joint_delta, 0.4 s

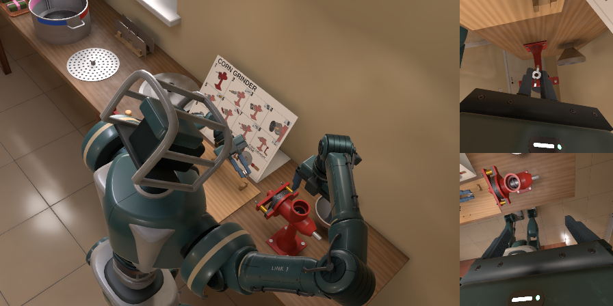R joints -15 133 42 115 136 -89 46, 340 -241 1208, 0 0 -100, 0 -100 0, 110. L joints 30 37 -37 97 100 -68 94, 440 71 922, -2 -87 -48, 93 -20 32, 16. Torso joints 425. Base. Camera -320 -521 2154, 48 43 -76, 74 -66 10

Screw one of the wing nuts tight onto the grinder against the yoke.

L488378542378596526389484 B500500500
